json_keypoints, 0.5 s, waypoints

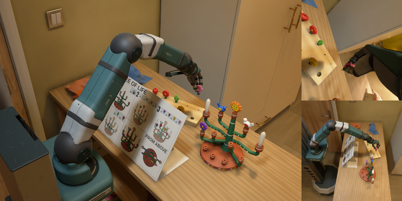R 737 93 193, 19 -24 -95, 87 48 5, 8, tips 15 36 124, 20 58 125, 4 59 125. Base. Camera -211 -673 1015, 52 60 -60, 76 -65 1
{"arm": {"points": [714.6, 122.7, 307.5, 725.2, 86.5, 192.7, 749.5, 100.0, 194.1], "thumb": [14.9, 35.6, 124.1], "index": [20.4, 57.6, 124.9], "middle": [4.2, 59.3, 125.0]}, "base": [0.0, 0.0, 0.000]}

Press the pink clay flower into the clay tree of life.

{"arm": {"points": [590.9, 25.1, 351.3, 602.6, -9.5, 236.5, 621.4, -2.9, 238.2], "thumb": [16.0, 47.7, 120.0], "index": [20.1, 50.5, 122.2], "middle": [4.4, 54.3, 122.8]}}
